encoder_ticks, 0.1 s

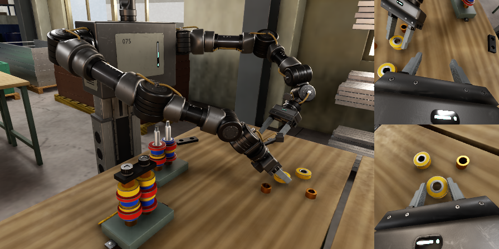R joints 71 -12 -97 41 -26 -5 -99, 683 187 36, 43 60 -67, 82 -58 1, 51. L joints 95 45 -124 75 -36 55 -146, 560 289 116, -16 -73 -67, -98 21 0, 70. Torso joints 756. Base. Camera 1010 -574 518, -67 64 -37, 68 73 2
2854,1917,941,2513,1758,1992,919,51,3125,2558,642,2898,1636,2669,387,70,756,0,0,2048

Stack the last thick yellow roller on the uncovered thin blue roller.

2896,2032,961,2734,1715,1966,933,41,3087,2552,692,2847,1659,2639,455,70,756,0,0,2048
